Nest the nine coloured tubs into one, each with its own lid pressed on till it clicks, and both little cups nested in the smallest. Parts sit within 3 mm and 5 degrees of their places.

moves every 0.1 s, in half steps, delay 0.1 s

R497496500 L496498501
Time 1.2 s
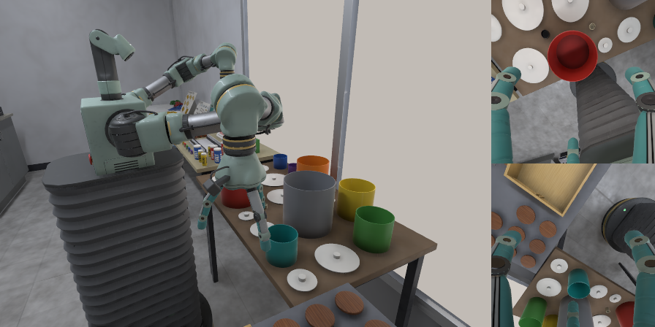C520 R497572365500600500450500587142t500418647i571541647m429541647e512528431 L483547527500600500550500413142t500582647i571459647m429459647e431500573

B500501497
B500503491
B500507481
B501511471
B501514461
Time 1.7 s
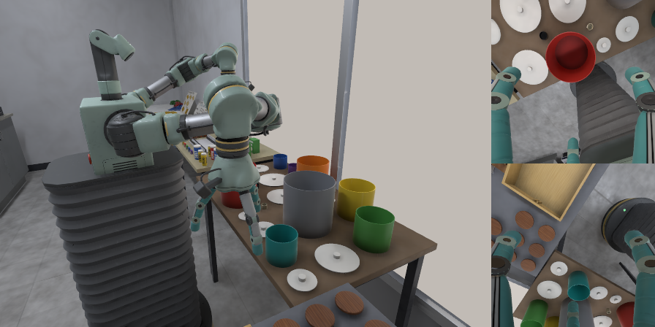C520 R491572361500600500454500589142t500418647i571541647m429541647e509528427 L484547524500600500546500411142t500582647i571459647m429459647e435500573

R496496504 B501517452
B502519444
B502522437
B502524430
B503527425
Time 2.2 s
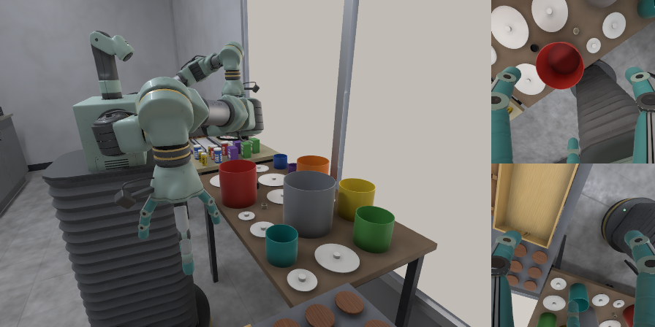C520 R463572351500600500474500596142t500418647i571541647m429541647e493528412 L490548512500600500526500403142t500582647i571459647m429459647e451500570

B503528421
B503529418
B503529416
B504530415
B504530415
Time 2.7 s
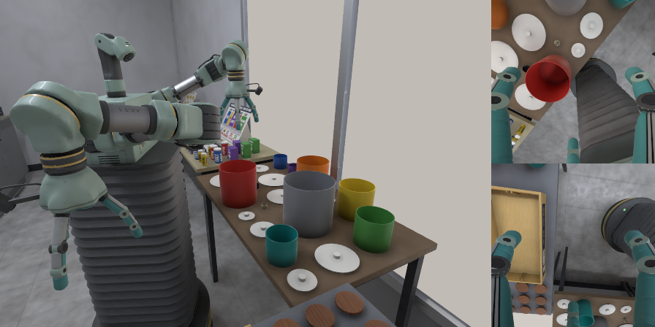C520 R424572348500600500500500600142t500418647i571541647m429541647e473528399 L493547496500600500500500400142t500582647i571459647m429459647e469500563

L499498501 B503529417
B503528420
B503526425
B502525430
B502522436
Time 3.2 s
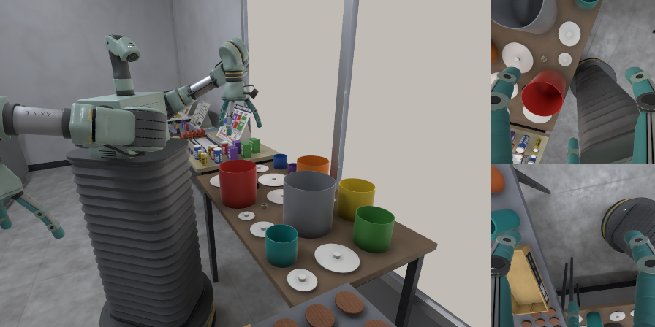C520 R380572357500600500531500595142t500418647i571541647m429541647e439528390 L491547476500600500469500405142t500582647i571459647m429459647e491500546

B502520443
B502517451
B501514460
B500511469
B500507479
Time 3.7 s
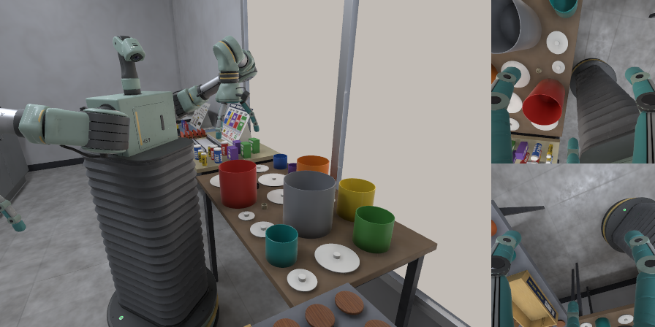C520 R358572367500600500547500589142t500418647i571541647m429541647e422528390 L488548466500600500453500412142t500582647i571459647m429459647e499500535

B500504489
hold
hold
hold
hold
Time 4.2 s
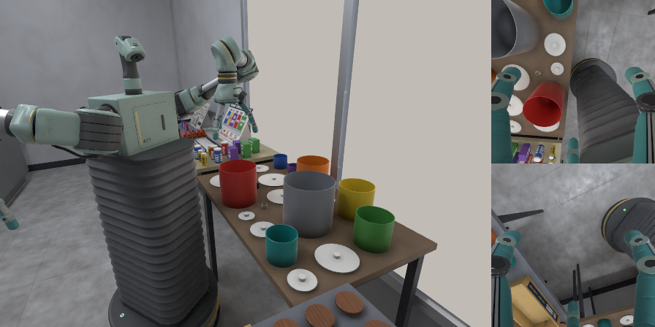C520 R356572369500600500548500588142t500418647i571541647m429541647e420528390 L487547465500600500452500412142t500582647i571459647m429459647e500500533

R503496506t500501500i499500500m501500500 L501500507t500499500i499501500m501500500
R519492509502500496500t500509500i492496500m508496500 L508510517500504500500t500491500i492505500m508505500
R543488517505498493500t500512500i490494500m510494500 L520526530500508500500t500488500i490506500m510506500
R574482527507498490500t500511500i491494500m509494500 L535548549500512500500t500489500i490505500m510506500
R599478536510496488500t500508499i491495499m509495499 L546564567500516500500t500492500i491505500m509505500
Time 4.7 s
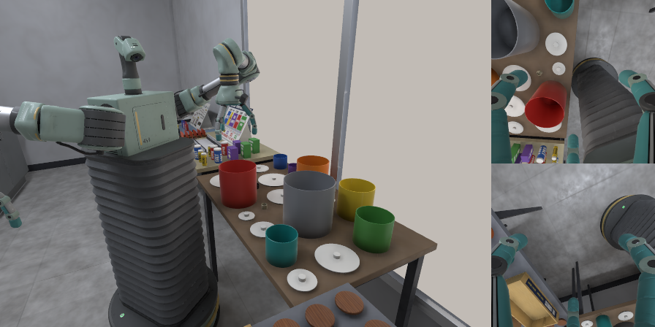C520 R362571371503600502547497588125t500430647i561535647m439535647e424526394 L490551469500600501449501414125t500571647i561465647m439465647e502503538

R613474542510496485500t500506500i491495500m509495500 L554574576500520500500t500494500i490505500m510506500
R617472544512496483500t500505500i491495500m509495500 L555578580500522500500t500495500i490506500m510506500
R617472541513496482500t500506500i490494500m510494500 L554580578500522500500t500495500i491506500m510505500
R616474540513496482500t500507500i490494500m510494500 L554580578500522500500t500493500i490506500m510506500
R616474540513496482500t500508500i490494500m510494500 L554578578500522500500t500492500i490506500m510506500
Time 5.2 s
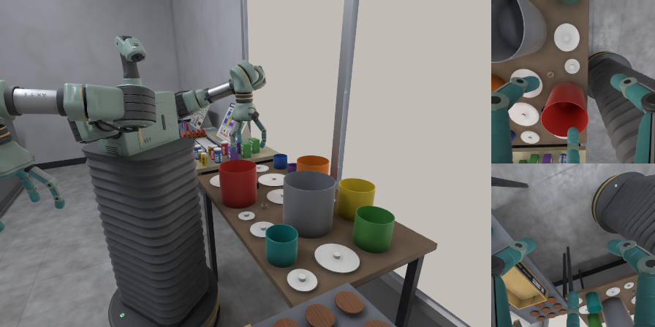C520 R387566379514598511544484588097t500439647i547527647m453527647e437516409 L502568485500600500436500423097t500561647i548473647m453473647e509513554

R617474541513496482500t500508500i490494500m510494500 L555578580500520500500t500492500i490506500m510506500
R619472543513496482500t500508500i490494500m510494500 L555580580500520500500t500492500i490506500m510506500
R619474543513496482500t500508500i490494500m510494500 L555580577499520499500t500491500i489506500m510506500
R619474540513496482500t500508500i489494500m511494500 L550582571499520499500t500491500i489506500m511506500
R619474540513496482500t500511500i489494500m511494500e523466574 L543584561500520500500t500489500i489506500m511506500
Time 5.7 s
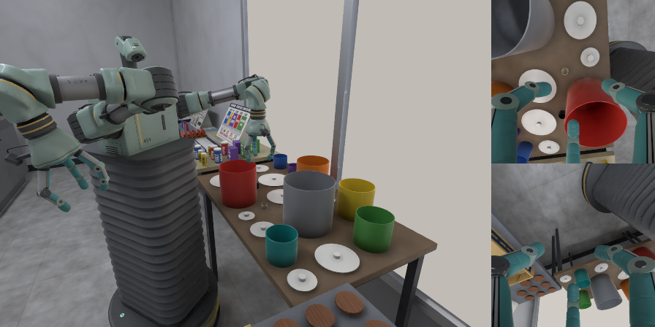C520 R413561388525594521538470587067t500452647i533519647m467519647e445508426 L514585501500600500425500433066t500548647i532481647m468481647e511524571

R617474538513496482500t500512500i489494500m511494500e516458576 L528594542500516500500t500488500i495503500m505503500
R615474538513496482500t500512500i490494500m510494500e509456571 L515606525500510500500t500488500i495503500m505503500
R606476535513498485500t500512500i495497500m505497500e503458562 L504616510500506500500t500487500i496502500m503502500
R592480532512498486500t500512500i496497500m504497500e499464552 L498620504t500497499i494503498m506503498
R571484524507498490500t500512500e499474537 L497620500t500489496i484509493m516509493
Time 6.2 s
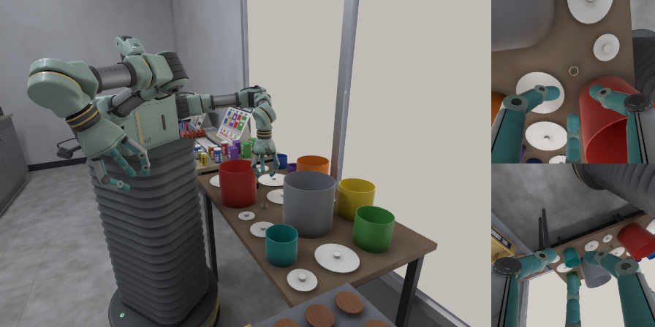C520 R437556396535589530533458585036t500470647i521512647m479512647e447499440 L518608506499600500420500440041t500531647i524486647m476486647e512537575

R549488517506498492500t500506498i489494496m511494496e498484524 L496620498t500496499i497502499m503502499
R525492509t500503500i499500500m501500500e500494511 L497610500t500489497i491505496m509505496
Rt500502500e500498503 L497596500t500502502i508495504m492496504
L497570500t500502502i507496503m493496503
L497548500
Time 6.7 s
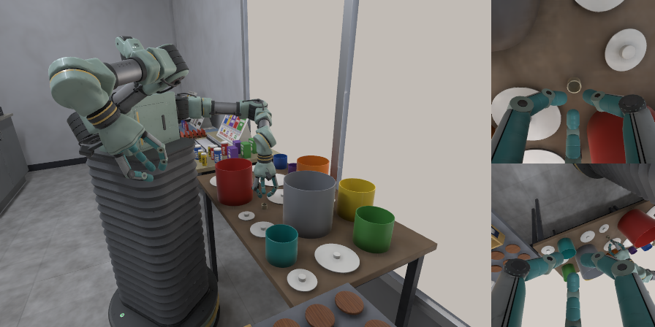C520 R444555398538587533530455584027t500478646i518511647m482511647e446496444 L518631506499600500420500440032t500526646i520488646m480489646e512550573

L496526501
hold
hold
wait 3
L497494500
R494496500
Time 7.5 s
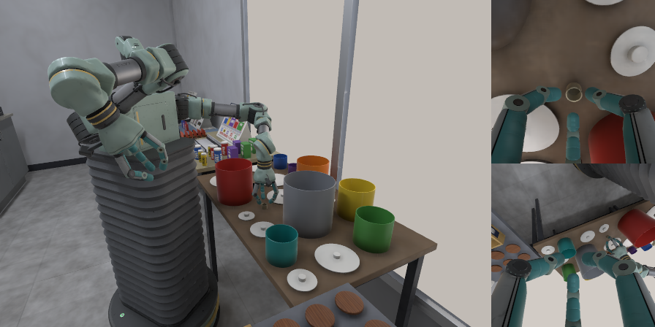C520 R444555398538587533530455584028t500478646i519511647m481511647e446496444 L517635506500600500420500440038t500527647i523487647m477487647e512552573

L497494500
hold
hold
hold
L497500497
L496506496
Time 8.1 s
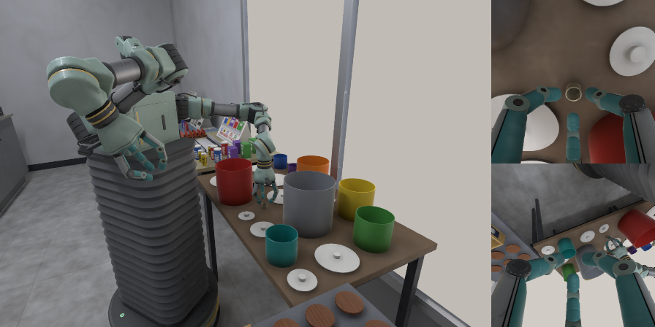C520 R443555398538587533530455584028t500478646i519511647m481511647e446496443 L517634506500600500420500440038t500527647i523487647m477487647e512552573

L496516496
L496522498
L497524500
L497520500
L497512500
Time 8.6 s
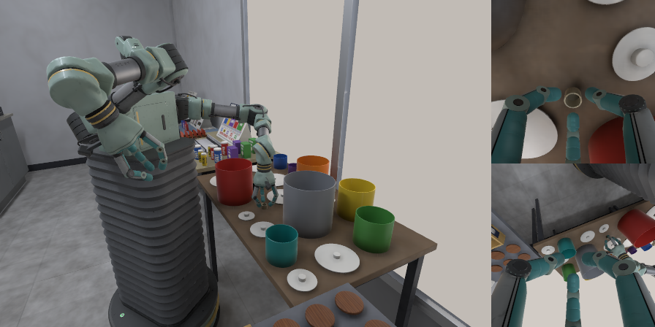C520 R443555398538587533530455584028t500478646i519511647m481511647e446496443 L517639506500600500420500440038t500527647i523487647m477487647e512555571

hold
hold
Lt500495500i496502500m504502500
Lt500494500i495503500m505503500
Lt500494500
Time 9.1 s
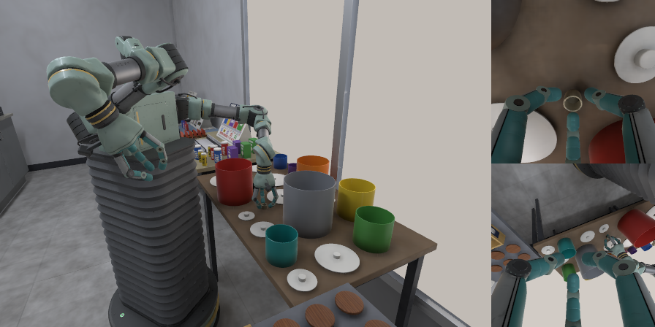C520 R443555398538587533530455584028t500478646i519511647m481511647e446496443 L517640506500600500420500440031t500524647i521488647m479488647e512556571

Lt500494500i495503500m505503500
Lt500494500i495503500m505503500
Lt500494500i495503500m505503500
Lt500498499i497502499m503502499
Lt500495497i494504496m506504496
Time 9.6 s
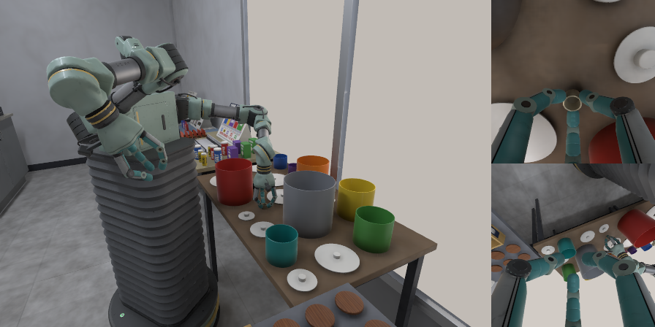C520 R443555398538587533530455584028t500478646i519511647m481511647e446496443 L517639506500600500420500440022t500518648i517490648m483490648e512556571

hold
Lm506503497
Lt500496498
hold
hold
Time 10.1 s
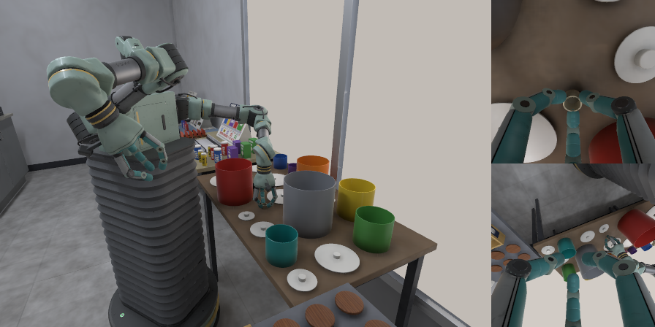C520 R443555398538587533530455584028t500478646i519511647m481511647e446496443 L517640506500600500420500440021t500518647i517490646m483491646e512556571

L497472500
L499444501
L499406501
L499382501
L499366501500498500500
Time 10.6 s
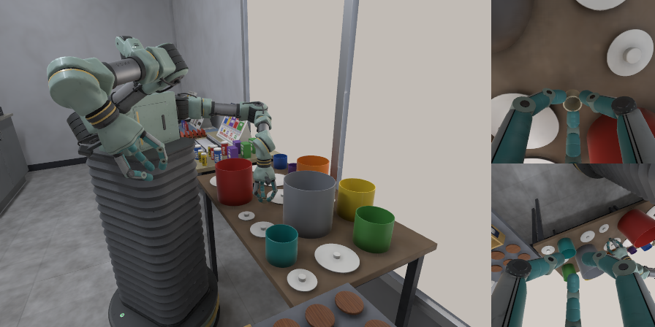C520 R443555398538587533530455584028t500478646i519511647m481511647e446496443 L517627506500600500420500440021t500518646i517490646m483491646e512548573

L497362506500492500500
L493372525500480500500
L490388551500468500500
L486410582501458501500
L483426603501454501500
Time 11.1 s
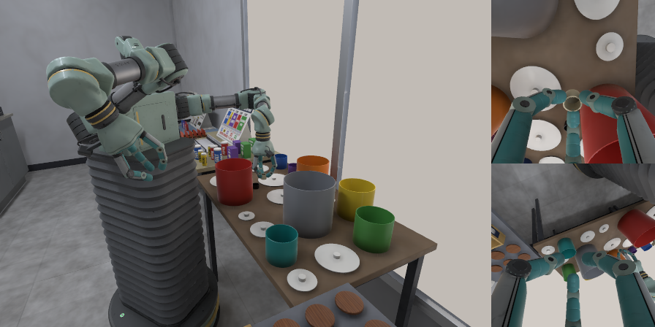C520 R443555398538586533530455584028t500478646i519511647m481511647e446496443 L516602512500600499431500428021t500518646i517491646m483491646e511534583

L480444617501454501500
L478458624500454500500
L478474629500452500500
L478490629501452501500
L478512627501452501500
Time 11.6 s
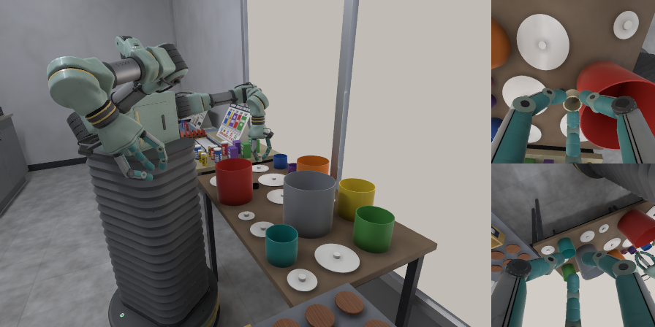C520 R443555398538587533530455584028t500478646i519511647m481511647e446496443 L512594539500600499459499409021t500518646i517491646m483491646e500532608

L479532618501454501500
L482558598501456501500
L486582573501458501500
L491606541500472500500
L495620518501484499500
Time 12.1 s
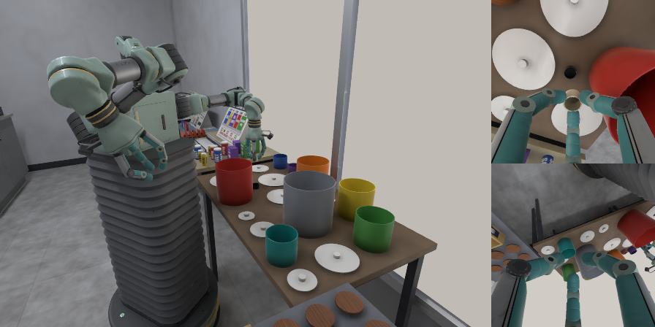C520 R443555398538587533530455584028t500478646i519511647m481511647e446496443 L509607558499600499489499401021t500518646i517491646m483491646e488540625

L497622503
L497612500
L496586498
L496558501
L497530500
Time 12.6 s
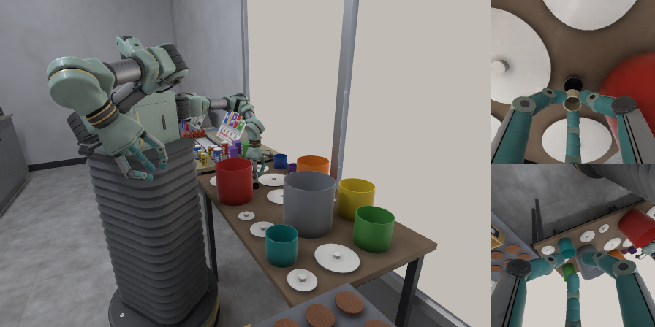C520 R444555398538587533530455584028t500478646i519511647m481511647e446496443 L509630559499600500491500400021t500518646i517491646m483491646e490547622

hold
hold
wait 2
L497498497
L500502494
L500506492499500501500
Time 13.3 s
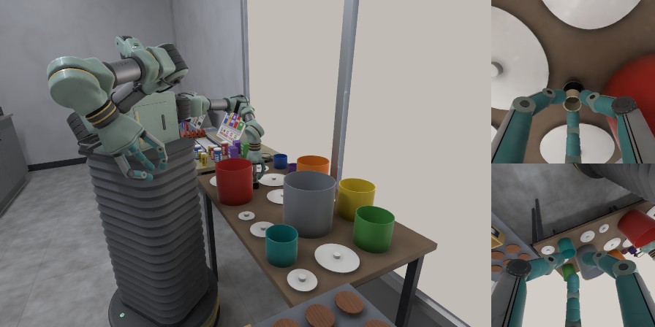C520 R443555398538587533530455584028t500478646i519511647m481511647e446496443 L509631559500600500491500400021t500518646i517491646m483491646e490548622

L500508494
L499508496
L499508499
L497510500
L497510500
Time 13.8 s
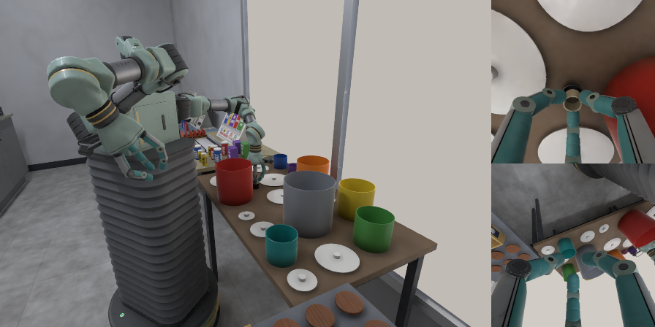C520 R443555398538587533530455584028t500478646i519511647m481511647e446496443 L510634558499600499491499400021t500518646i517491646m483491646e491549621

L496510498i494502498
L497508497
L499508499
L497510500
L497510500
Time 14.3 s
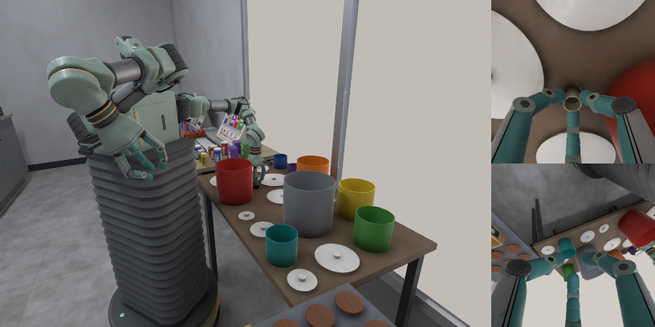C520 R443555398538587533530455584028t500478646i519511647m481511647e446496443 L510636557499600499491499400021t500518646i516490647m483491647e491550620

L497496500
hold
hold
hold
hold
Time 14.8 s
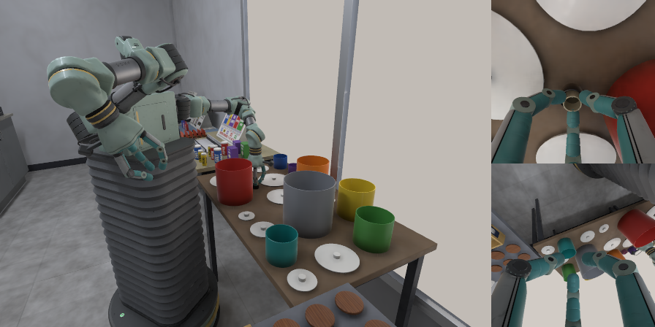C520 R444555398538587533530455584028t500478646i519511647m481511647e446496443 L510636557499600499491499400021t500518646i516490646m483491647e491550620

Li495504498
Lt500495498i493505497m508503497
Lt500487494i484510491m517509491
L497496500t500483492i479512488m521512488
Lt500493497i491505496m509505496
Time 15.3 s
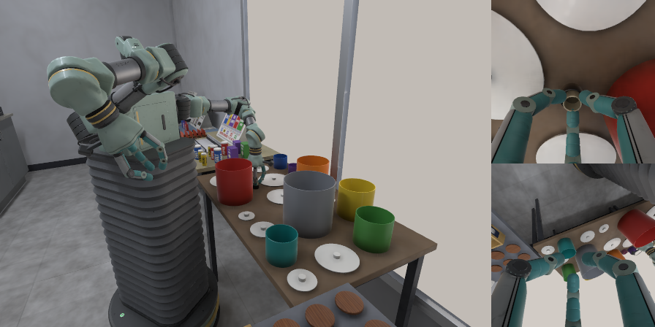C520 R443555398538587533530455584028t500478646i519511647m481511647e446496443 L510636558499600499491499400020t500517646i516491646m484491646e491550620

Lt500502500i501499500m498499500
Lt500503500i502499500m497499500
Lt500504500i503498500m496498500
Lt500504500i503498500m496498500
Lt500504500
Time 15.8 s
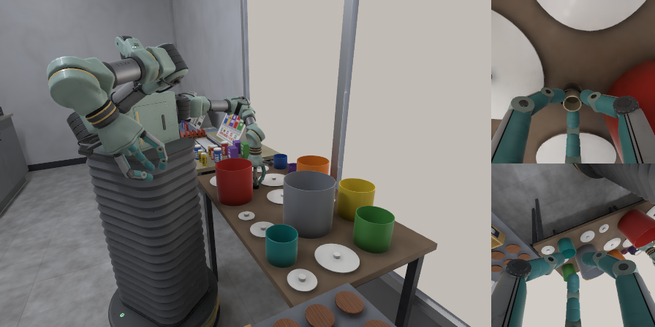C520 R443555398538587533530455584028t500478646i519511647m481511647e446496443 L510636558499600499491499400026t500521646i519489647m481489646e491549620

hold
hold
hold
L497482500t500503500i502499500m498499500
L497468500500502500500t500506500i505497500m495497500
L499466499497508506500
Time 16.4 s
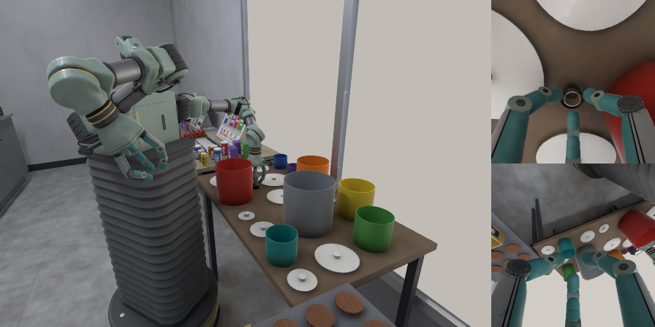C520 R443555398538587533530455584028t500478646i519511647m481511647e446496443 L510635558499600499491499400034t500525646i522487647m478488647e491549621

L501476499497516511500
L503490500496522520500
L503494500498526521500
L503498500496526523500
L500500500498526521500
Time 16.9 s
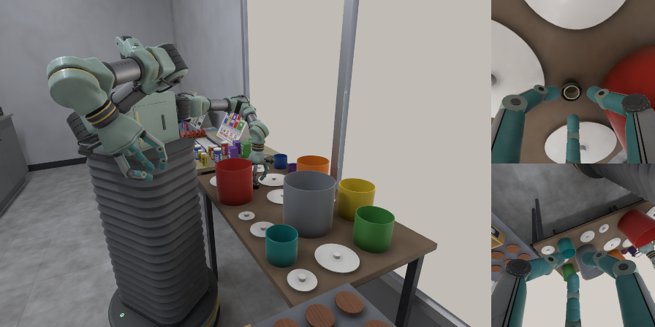C520 R443555398538587533530455584028t500478646i519511647m481511647e446496443 L510632558488599498479495402043t500530646i526485647m474485647e492548619

L500502500499524520500
L500502500501522518500
L500504500501518516500
L500504500500512511500
L499504499500508506500
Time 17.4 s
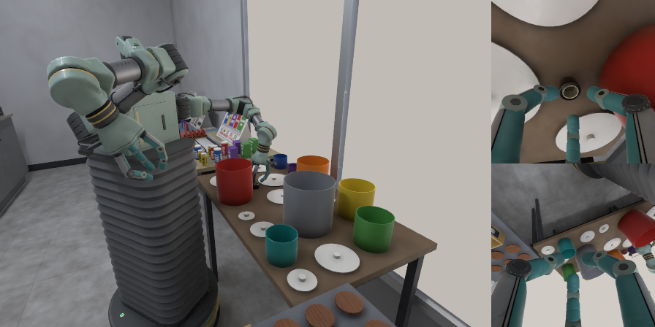C520 R443555398538587533530455584028t500478646i519511647m481511647e446496443 L510633558474597500464491407044t500530646i526485647m474485647e495548615

hold
hold
hold
L494500500
L494506500
L494518500
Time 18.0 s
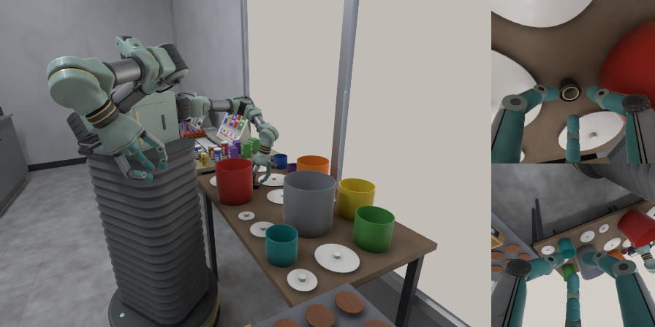C520 R443555398538587533530455584028t500478646i519511647m481511647e446496443 L510634558473596501462490408044t500530646i526485647m474485647e496549615

L497530500
L497532500
L499528499
L499516499
hold
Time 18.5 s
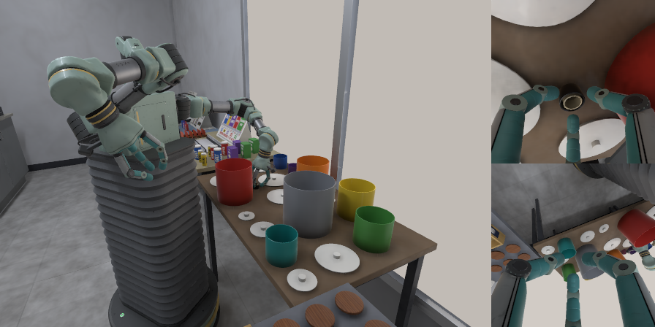C520 R443555398538587533530455584028t500478646i519511647m481511647e446496443 L510639558473596501462490408044t500530646i526485647m474485647e496551613

L497500500
Lt500497500i497502500m504502500
Lt500496500i496503500
Lt500496500m504502500
Lt500496500i496502500m504502500
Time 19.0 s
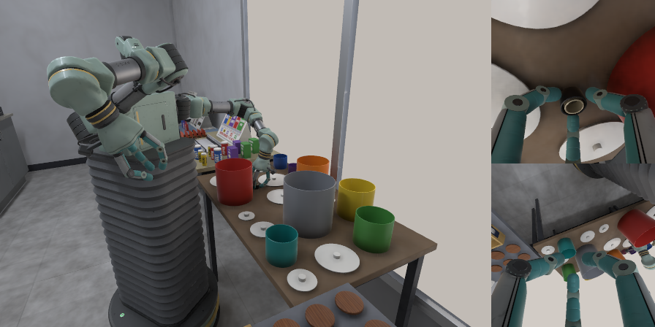C520 R443555398538587533530455584028t500478646i519511647m481511647e446496443 L510640558473596501462490408036t500526646i522487646m477487647e496552613

Lt500496500i496502500m504502500
Lt500500501i499500500m501501500
Lt500497499i496503498m505503498
Li495503497m506503497
Lt500494498i494504498m507504497
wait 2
